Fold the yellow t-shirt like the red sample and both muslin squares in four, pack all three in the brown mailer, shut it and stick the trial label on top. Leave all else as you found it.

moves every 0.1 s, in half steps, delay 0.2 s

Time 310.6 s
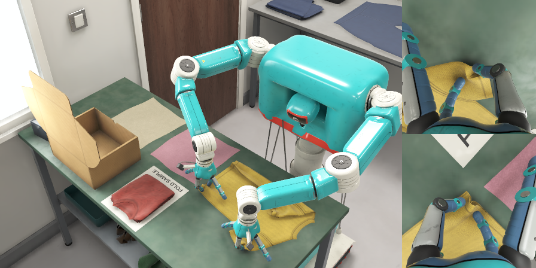C541 R495814538500600500570500571020t500484623i596500609m500517623r404500609e479727601 L527814472500600500431500428020t500516623i594500610m500482623r404500608e596743482

Rt500505500m500496500 L503504500499500498500t500495500m500504500
Rt500505500m500496500 Lt500495500m500505500
Rt500505500m500496500 Lt500495500m500504500
Rt500505500m500496500 Lt500495500m500504500
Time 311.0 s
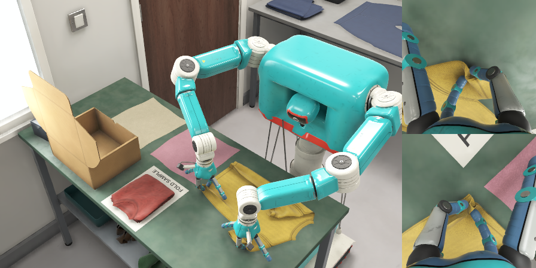C541 R495814538500600500570500571009t500490623i596500609m500512623r404500609e479727601 L527814472500600500431500428009t500510623i594500610m500487623r404500608e596743482

Rt500505500m500496500 Lt500495500m500504500
R500506503m500495500 Lt500495500
Rt500502499m500498499 Lt500498499m500502499
R501506504t500516490i498500502m500478486r502500502 Lt500485490i500500499m500521487r503500503
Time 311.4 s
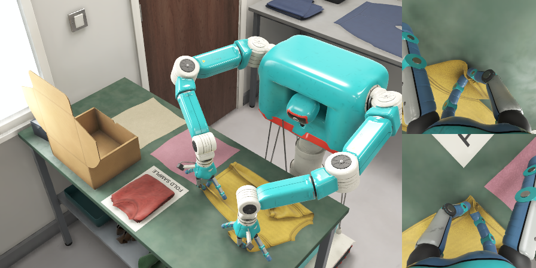C541 R495814538500600500570500571002t500494624i596500609m500510623r404500609e479727601 L527814472500600500431500428002t500505624i594500610m500490623r404500608e596743482

Rt500527478i496500504m500464469r504500504 Lt500474478i498500502m500535470r505500504
R502504503t500532470i495500504m500459457r505500504 Lt500468470i495500504m500541457r505500504
Ri494500505r506500505 Li495500504m500541458r505500504
Ri495500504m500460458r505500504 Lt500469471i495500504m500540459r505500504
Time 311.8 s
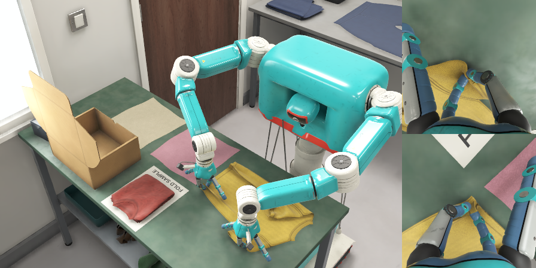C541 R495814538500600500570500571000t500496624i595500610m500509623r405500610e479727601 L527814472500600500431500428000t500503623i593500612m500490623r405500610e596743482

Ri495500504r505500504 Li496500503r505500504
Ri495500504r505500504 L503506500i496500502r506500504
Lr506500504
L503504500i499500501r506500504
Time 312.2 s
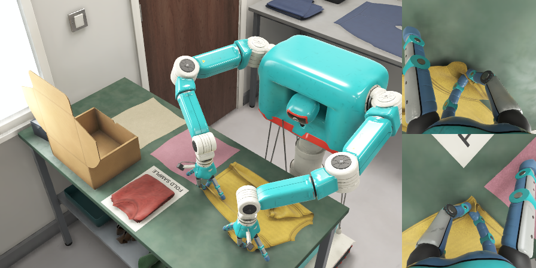C541 R495814538500600500570500571000t500496623i589500615m500508622r411500615e479727601 L527814472500600500431500428000t500503623i587500616m500491622r411500615e596743482

R500506503 Li495500503r506500503
Li494500503
R502504503 Li497500502
Rt500532471 L503506500i498500501r504500502
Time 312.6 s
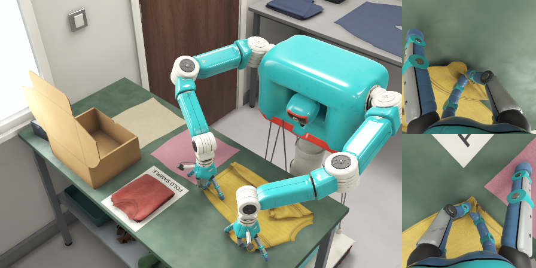C541 R495814538500600500570500571000t500496623i585500617m500508622r415500617e479727601 L527814472500600500431500428000t500503623i585500618m500491622r418500619e596743482

Li497500501r504500502
Li499500500
Li498500501
Li497500501
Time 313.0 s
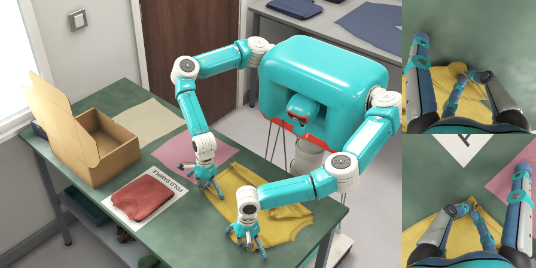C541 R495814538500600500570500571000t500496623i585500617m500508622r415500617e479727601 L527814472500600500431500428000t500503623i578500621m500491622r424500622e596743482

hold
Li498500501
Li499500500
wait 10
Lm500540460
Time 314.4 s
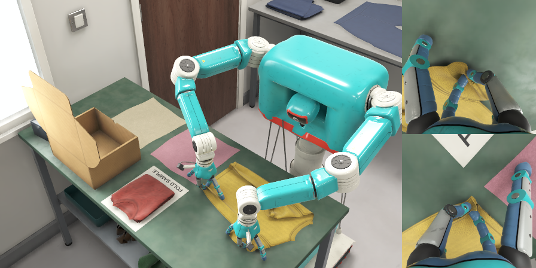C541 R495814538500600500570500571000t500496623i585500617m500508622r415500617e479727601 L527814472500600500431500428000t500503623i575500622m500491622r424500622e596743482

hold
Lm500539461
L502504503
hold
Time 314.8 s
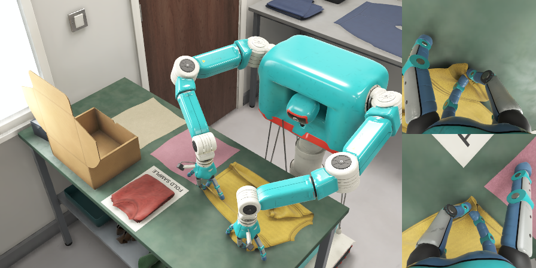C541 R495814538500600500570500571000t500496623i585500617m500508622r415500617e479727601 L527814472500600500431500428000t500503623i575500622m500492621r424500622e596743482

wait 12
R500502503 L502498503
R501500504500500500500 L502490503
R501496504500500503500 L504482502
R502494503 L504474502
R502492503497500502500 L505470504
